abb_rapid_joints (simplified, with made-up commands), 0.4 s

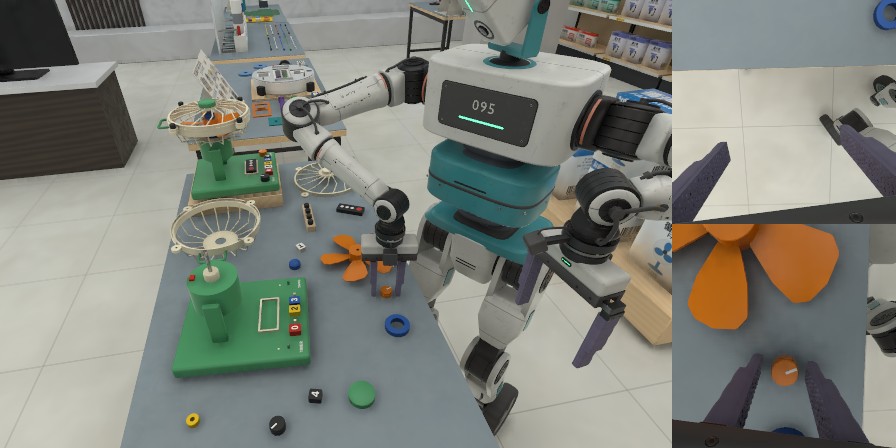R joints 82 25 -118 116 -111 66 53, 320 -85 15, 0 0 -100, -69 72 0, 50. L joints 110 70 -109 128 95 -86 29, 350 285 208, 0 0 -100, -46 -89 0, 128. Torso joints 387. Base. Camera 916 352 756, -57 -58 -59, -70 71 -2
T_ROB_R: MoveAbsJ [82.2,24.9,-117.9,115.7,-111.4,65.8,53.4], v10, fine, tool0;
T_ROB_R: g_MoveTo 50.4;
T_ROB_L: MoveAbsJ [109.6,69.5,-108.7,128.0,95.0,-85.8,29.5], v10, fine, tool0;
T_ROB_L: g_MoveTo 128.0;
Set_torso [387.0];
Set_base [0.0,0.0,0.0];

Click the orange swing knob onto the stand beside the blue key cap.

T_ROB_R: MoveAbsJ [81.8,24.9,-118.1,115.3,-112.0,65.4,52.9], v10, fine, tool0;
T_ROB_R: g_MoveTo 10.4;
Set_base [-0.2,0.0,0.0];
